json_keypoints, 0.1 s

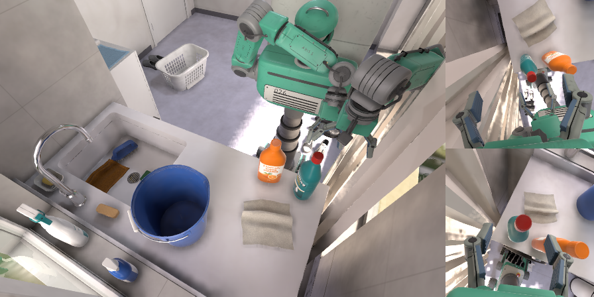R 422 159 296, 58 10 -81, 18 -98 0, 84. L 522 188 419, 0 0 -100, 0 -100 0, 116. Camera 986 92 947, -51 -28 -81, -43 90 -5
{"right": {"points": [352.9, 146.4, 393.0, 413.2, 209.8, 295.7, 431.4, 107.4, 295.9]}, "left": {"points": [522.7, 187.9, 538.8, 522.5, 119.9, 418.8, 522.5, 255.9, 418.8]}}

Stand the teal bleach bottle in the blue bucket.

{"right": {"points": [353.1, 146.2, 393.2, 413.1, 209.5, 295.8, 431.5, 107.2, 296.0]}, "left": {"points": [522.7, 187.6, 538.8, 522.5, 119.8, 418.8, 522.5, 255.8, 418.9]}}
